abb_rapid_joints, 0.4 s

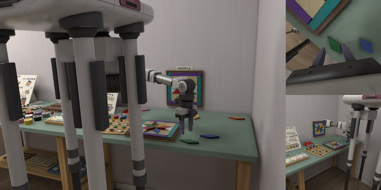R joints -13 90 100 133 96 83 -1, 448 -275 64, 0 1 -100, 87 -49 -1, 50. Torso joints 661. Base. Camera -609 -487 479, 90 37 -21, 37 -93 -4
MoveAbsJ [-13.4,89.8,99.5,133.2,96.3,83.4,-0.8], vmax, fine, tool0;
g_MoveTo 50.4;
Set_torso [660.8];
Set_base [0.0,0.0,0.0];

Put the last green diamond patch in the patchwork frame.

MoveAbsJ [-10.8,87.8,101.1,131.1,98.5,83.0,-1.8], vmax, fine, tool0;
Set_torso [661.8];
